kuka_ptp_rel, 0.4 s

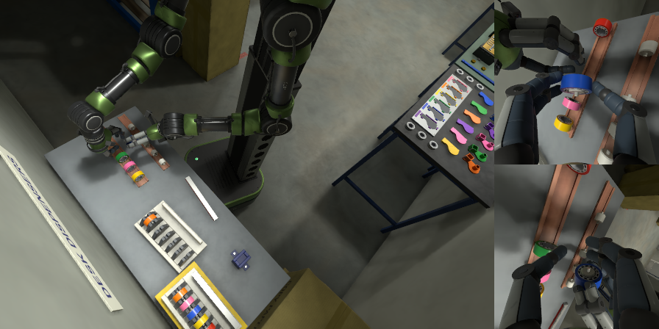R joints -30 33 46 6 -72 157, 530 23 945, -36 -37 -86, -52 -68 51, 27, tips 0 -23 145, 12 21 146, -12 22 147. L joints -21 -17 99 25 -57 25, 474 45 955, 83 -20 -52, -54 -51 -67, 40, tips 0 29 145, 12 -28 146, -12 -28 146. Torso joints 828. Base. Camera 437 651 1916, -32 -34 -89, -90 40 17

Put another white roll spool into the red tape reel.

R: PTP_REL {A1 4.59, A2 -14.06, A3 20.50, A4 2.94, A5 3.23, A6 -0.73}
R: GRIP(27.1)
L: PTP_REL {A1 23.73, A2 -0.13, A3 2.04, A4 8.65, A5 -18.44, A6 -24.19}
L: GRIP(25.3)
